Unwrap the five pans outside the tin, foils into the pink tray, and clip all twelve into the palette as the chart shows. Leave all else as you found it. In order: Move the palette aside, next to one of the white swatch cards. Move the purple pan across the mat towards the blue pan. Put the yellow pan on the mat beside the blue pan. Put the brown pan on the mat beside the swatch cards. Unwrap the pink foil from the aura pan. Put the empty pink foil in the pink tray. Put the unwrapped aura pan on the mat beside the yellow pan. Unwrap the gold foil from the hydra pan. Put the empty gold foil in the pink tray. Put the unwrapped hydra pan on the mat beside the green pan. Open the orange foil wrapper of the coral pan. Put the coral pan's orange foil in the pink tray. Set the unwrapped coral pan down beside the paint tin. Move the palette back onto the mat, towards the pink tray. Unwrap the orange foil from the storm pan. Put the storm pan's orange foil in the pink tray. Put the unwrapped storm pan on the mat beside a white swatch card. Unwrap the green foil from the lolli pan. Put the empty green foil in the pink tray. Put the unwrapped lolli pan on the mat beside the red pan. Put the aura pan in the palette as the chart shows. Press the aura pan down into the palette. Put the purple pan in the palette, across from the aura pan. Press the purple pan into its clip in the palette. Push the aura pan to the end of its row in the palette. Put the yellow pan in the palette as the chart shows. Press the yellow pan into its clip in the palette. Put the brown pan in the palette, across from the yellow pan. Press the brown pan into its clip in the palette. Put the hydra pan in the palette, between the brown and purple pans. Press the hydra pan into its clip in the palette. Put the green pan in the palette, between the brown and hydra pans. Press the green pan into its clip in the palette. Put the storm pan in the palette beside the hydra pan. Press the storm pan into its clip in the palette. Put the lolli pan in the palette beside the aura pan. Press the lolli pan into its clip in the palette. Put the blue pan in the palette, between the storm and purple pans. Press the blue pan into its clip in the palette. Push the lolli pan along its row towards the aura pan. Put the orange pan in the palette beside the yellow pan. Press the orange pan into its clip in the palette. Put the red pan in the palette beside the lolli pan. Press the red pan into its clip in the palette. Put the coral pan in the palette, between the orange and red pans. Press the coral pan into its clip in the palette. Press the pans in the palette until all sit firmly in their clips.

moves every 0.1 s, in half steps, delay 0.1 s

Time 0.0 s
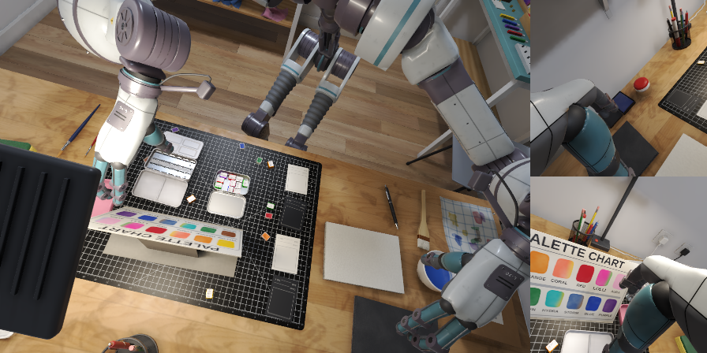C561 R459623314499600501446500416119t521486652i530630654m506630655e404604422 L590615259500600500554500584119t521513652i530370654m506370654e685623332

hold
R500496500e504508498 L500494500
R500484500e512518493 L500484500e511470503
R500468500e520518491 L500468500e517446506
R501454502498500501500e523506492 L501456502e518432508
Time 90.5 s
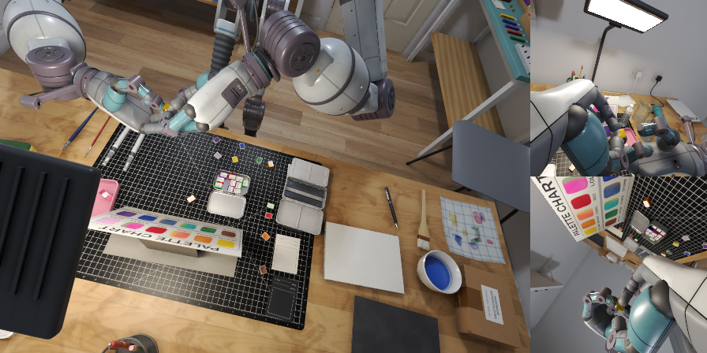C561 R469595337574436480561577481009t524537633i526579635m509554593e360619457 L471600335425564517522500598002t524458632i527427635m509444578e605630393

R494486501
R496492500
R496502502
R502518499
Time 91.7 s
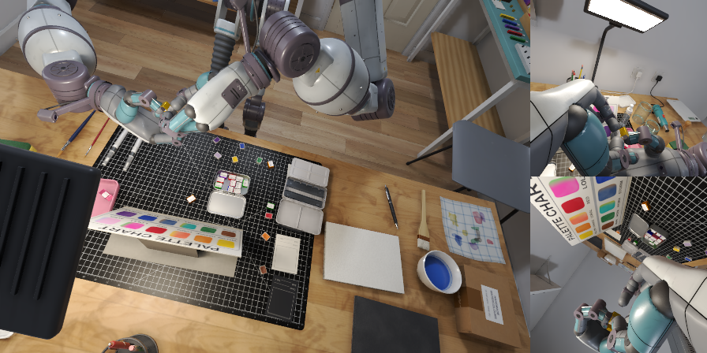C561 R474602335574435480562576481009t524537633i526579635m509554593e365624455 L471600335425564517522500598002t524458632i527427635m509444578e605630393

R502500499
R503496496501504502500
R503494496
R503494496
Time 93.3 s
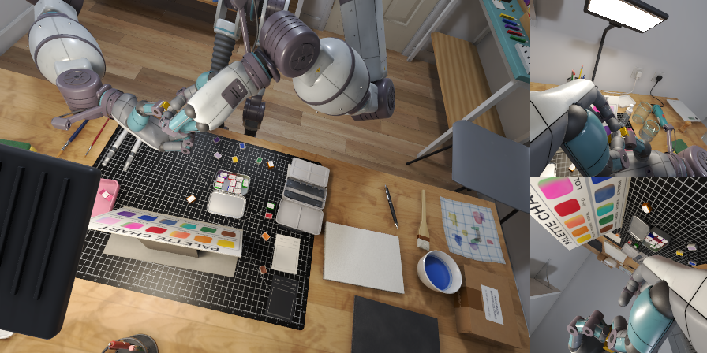C561 R479606333574436478561577480008t524538634i526579635m509554593e368626453 L471600335425564517522500598002t525458633i527428635m509444578e605630393

R487498505
R479486507t501499500
R475472509e476478511
R476468511e474476510
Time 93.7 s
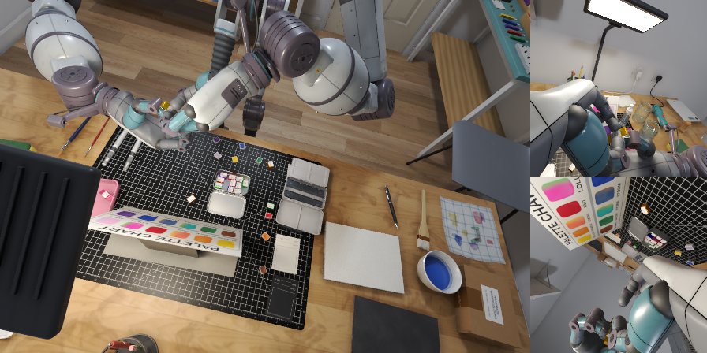C561 R476605334574436478561577480008t524538634i526579635m509554593e367626455 L470600335425564517522500598002t525458633i527428635m509444578e605630393

R482472510t500500499
R493484504
R504488500
R508494498
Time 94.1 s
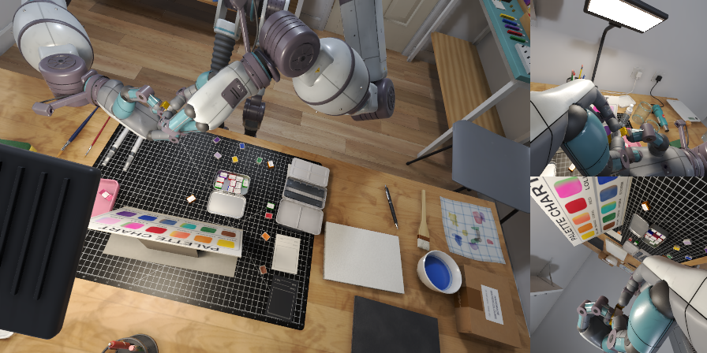C561 R473600336574436478560577480008t524538633i526579635m509554593e363622456 L470600335425564517522500598002t525458633i527428635m509444578e605631393

R508494498
R505494497
R505496497
hold
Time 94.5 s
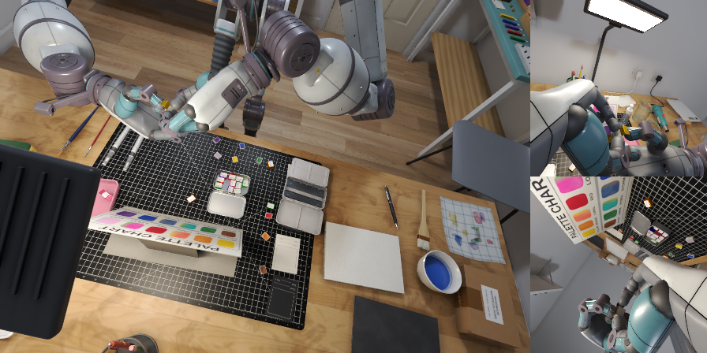C561 R474599335574436478561577480008t524538633i526579635m509554593e363622455 L471600335425564517522500598002t525458633i527428635m509444578e605631393

hold
hold
Rt500502500i500497500
Rt500504500i501495500
Ri501495500
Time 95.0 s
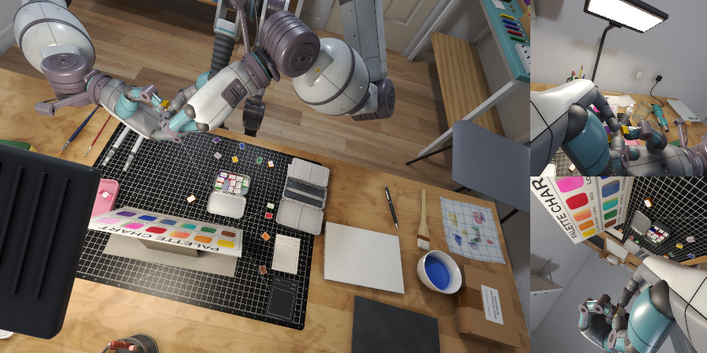C561 R475599335574436478561577480007t524539633i526577635m509554593e363622454 L470600335425564517522500598002t525458633i527428635m509444578e605631393

Rt500499500i501495500
Rt500500499i500499499 Lt501492496
Rt500503498i500497497m500500497
Rt501507497i501495496m500499496
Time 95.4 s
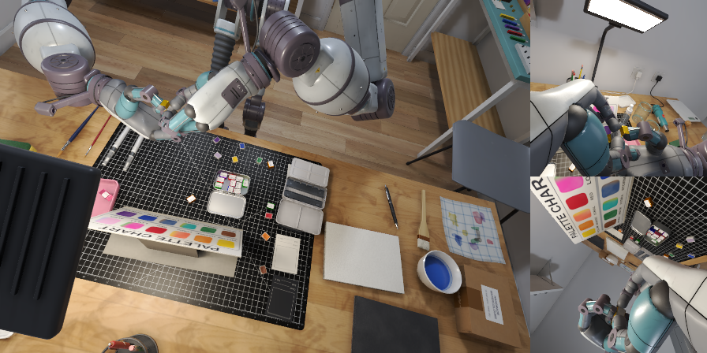C561 R475599335574436478561577480005t524539633i527574636m509554592e363622454 L470600335425564517522500598002t525458633i527428635m509444578e605631393

hold
R498500501i501494498m500500496
R496502502m500500496
R495504503t501506498m500500496
